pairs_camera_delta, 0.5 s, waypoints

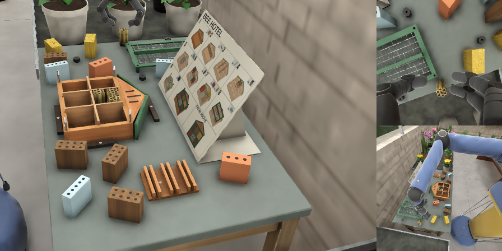R -247 -378 1537, -8 80 59, -99 -13 5, 46, tips 0 -35 159, 15 33 161, -15 33 160. Base. Camera 754, 7 -80 -60

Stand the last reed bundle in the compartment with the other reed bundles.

position x=+1 y=-13 z=+76 rotation rx=+0.6 ry=-2.0 rz=-2.2 grip=+1 thumb thumb_x=+0 thumb_y=+0 thumb_z=+0 index index_x=+0 index_y=+0 index_z=+0 middle middle_x=+0 middle_y=+0 middle_z=+0
